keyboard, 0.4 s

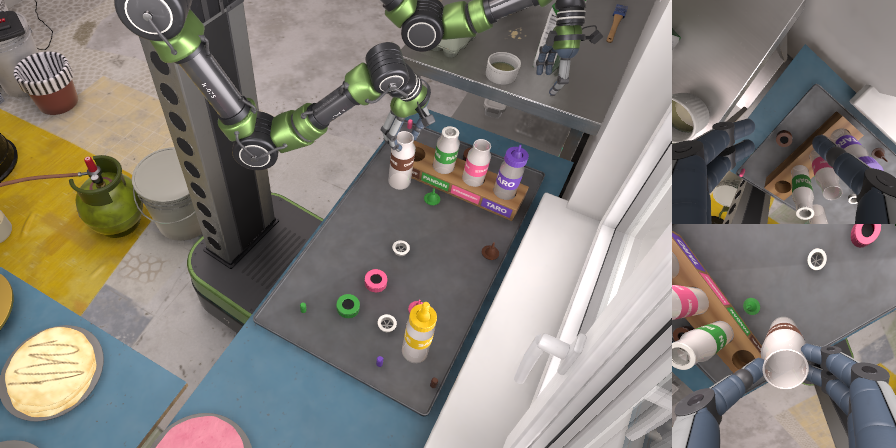R 153 913 946, -1 100 0, -85 -1 -53, 33, tips 0 -25 145, 12 25 146, -12 25 146. L 511 875 1108, -3 100 2, 6 2 -100, 57, tips 0 37 145, 12 -37 146, -12 -37 146. Base. Camera 1137, -1 79 61, 100 1 0

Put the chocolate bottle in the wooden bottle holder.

R> d34 f3 w80 q8 x15 thumb 0 -1 1 index 0 1 0 middle 0 1 0
